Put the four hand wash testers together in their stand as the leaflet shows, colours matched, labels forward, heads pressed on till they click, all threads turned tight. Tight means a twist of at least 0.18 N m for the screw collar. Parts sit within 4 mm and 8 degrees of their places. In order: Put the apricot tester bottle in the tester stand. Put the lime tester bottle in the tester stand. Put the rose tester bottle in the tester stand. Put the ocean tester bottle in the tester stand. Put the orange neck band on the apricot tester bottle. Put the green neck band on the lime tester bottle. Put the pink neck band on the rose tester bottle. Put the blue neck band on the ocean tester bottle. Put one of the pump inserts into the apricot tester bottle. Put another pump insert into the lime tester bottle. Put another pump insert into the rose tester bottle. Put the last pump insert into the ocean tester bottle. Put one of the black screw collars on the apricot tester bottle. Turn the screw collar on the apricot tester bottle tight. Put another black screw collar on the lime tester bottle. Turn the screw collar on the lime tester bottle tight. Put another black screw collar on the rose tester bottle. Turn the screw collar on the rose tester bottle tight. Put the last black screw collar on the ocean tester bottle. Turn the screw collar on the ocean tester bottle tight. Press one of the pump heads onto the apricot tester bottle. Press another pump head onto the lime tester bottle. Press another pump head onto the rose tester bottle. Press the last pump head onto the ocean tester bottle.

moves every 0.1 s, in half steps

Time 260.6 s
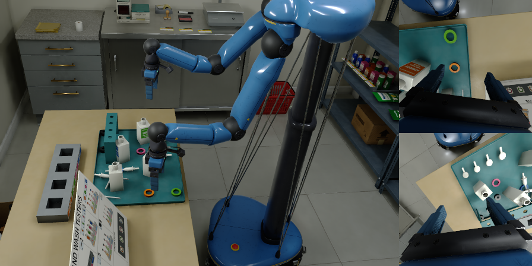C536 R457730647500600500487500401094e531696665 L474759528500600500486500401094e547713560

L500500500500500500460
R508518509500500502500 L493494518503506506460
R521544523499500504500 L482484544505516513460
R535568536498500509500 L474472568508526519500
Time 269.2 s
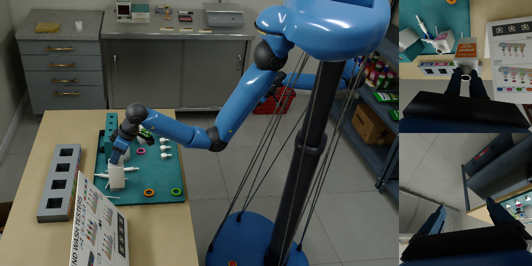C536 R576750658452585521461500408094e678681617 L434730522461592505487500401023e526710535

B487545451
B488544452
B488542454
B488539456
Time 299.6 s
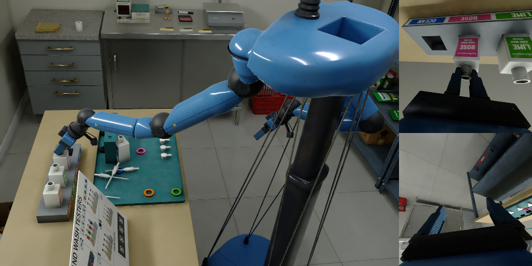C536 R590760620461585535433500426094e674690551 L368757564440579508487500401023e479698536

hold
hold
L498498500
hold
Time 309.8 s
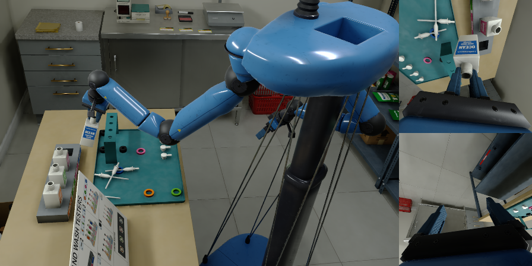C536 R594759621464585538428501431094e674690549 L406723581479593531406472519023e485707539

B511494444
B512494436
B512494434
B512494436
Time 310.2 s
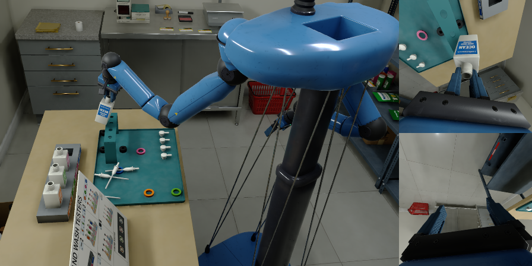C536 R608760626472585544416500446094e671690539 L415723624486593534411473537023e484706565

B511495442
B509496453
B506497467
B503498483
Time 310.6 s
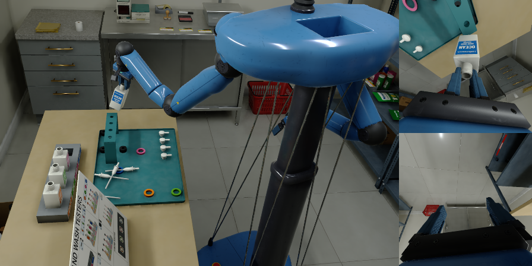C536 R617760628478585547410500457094e668690532 L425723650490593536417473548023e487706585

hold
L499498496
hold
hold
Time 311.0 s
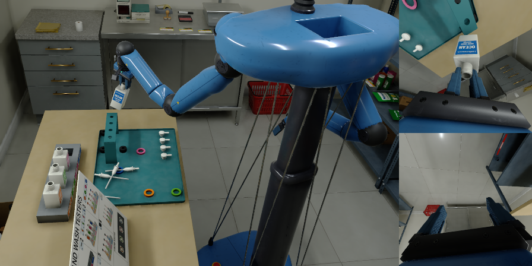C536 R617759627478585547410500457094e668690532 L426723649490593536417473548023e487706586

hold
hold
hold
hold
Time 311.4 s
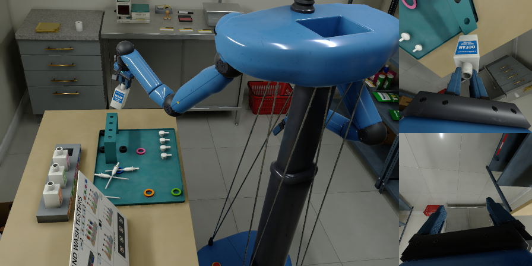C536 R617760627478585547410500457094e668690532 L426723650490593536417473548023e487706586

hold
L482496489505484495500
L461496479510466488500
L446496471516456487500
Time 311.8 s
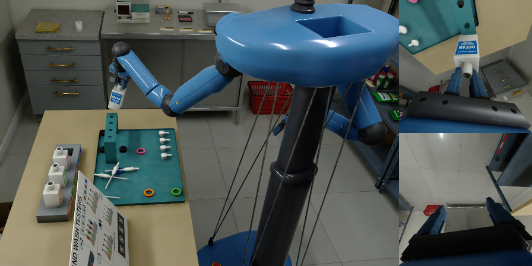C536 R617760627478585547410500457094e668690532 L420722647489591539408476532023e485706584

L437498467518448488500
L425498459517440493500
L418500452514436497500
L419510446511436496500
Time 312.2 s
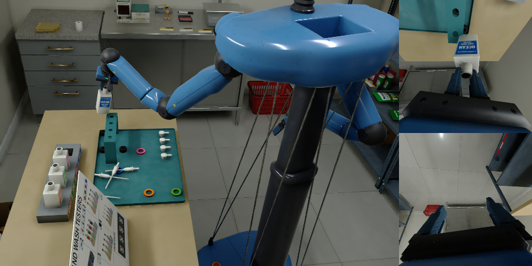C536 R617759627478585547410500457094e668690532 L403723637475587542403480484023e481706579

L419520438511436494500
L420528432508436490500
L421534425508436488500
L424538421506436489500
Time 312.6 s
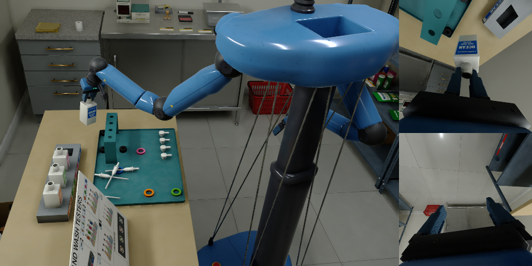C536 R617760627478585547410500457094e668690532 L385729622464587532422490439023e477704574

L427538416504434489500
L431538413504434489500
L435536412504436489500
L444534419502442491500
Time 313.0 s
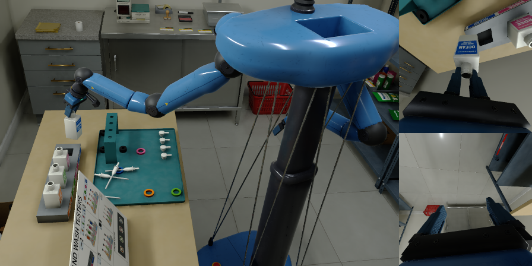C536 R617760627478585547410500457094e668690532 L370738603459590516460498408023e470698570

L454532427501450494500
L467532443499460496500
L480534461500472498500
L492530481500486498500
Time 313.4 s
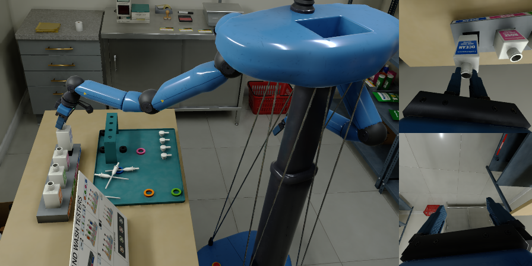C536 R617759627478585547410500457094e668690532 L363746591459591506486500401023e465693568

L499522494
L500514500
L500506500
hold
L502500500
hold
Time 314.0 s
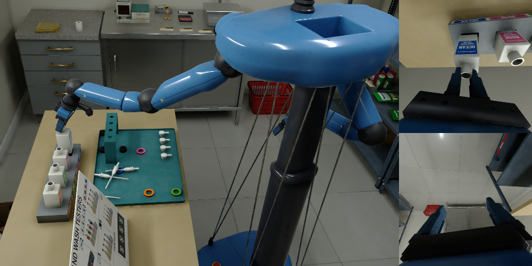C536 R617760627478585547410500457094e668690532 L363748591460591505486500401023e464692568

hold
hold
L501502496
L500504492
L501504494
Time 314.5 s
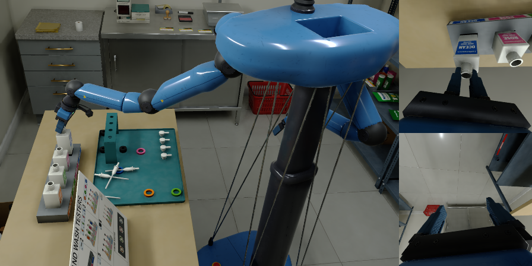C536 R617760627478585547410500457094e668690532 L363749590460591505486500401023e464693568

L500504498
L500506500
L500506500
L500508500
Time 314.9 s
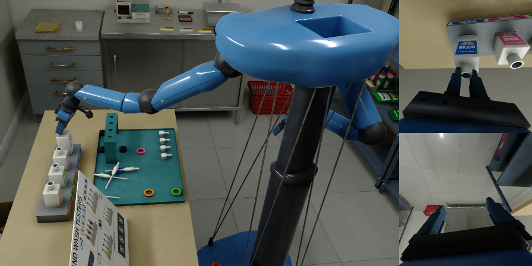C536 R617760627478585547410500457094e668690532 L363750590460591505486500401023e464693568

L500510500
L500510500
L500510500
L500508500
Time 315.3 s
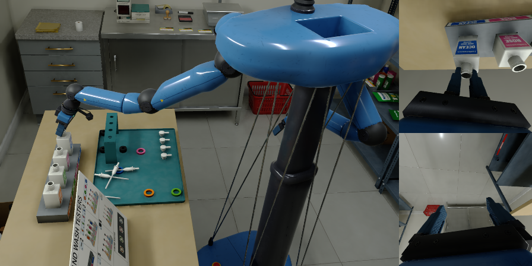C536 R617759627478585547410500457094e668690532 L363753590460591505486500401023e464692568

L502510500
L502510502
L500510502
L500510500
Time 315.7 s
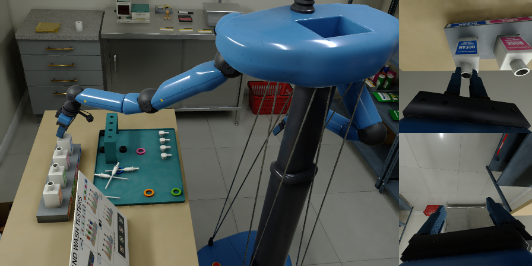C536 R617760627478585547410500457094e668690532 L363755590460591505486499401023e464692568

L500510500
L500508500
L500508500
hold
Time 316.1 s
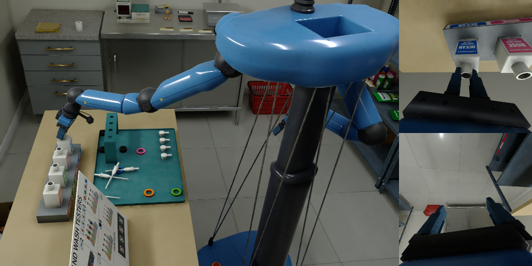C536 R617759627478585547410500457094e668690532 L363757590460591505486500401023e463691568

hold
L500504500
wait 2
L500500500
hold
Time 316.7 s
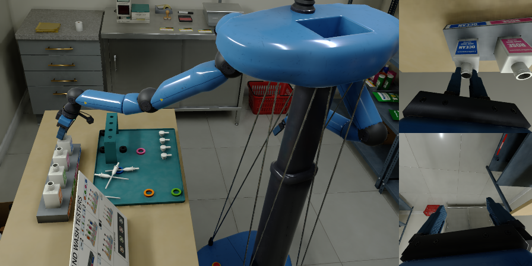C536 R617760627478585547410500457094e668690532 L363757590459591505486500401023e463692568

hold
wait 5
L500500500500500500514
hold
hold
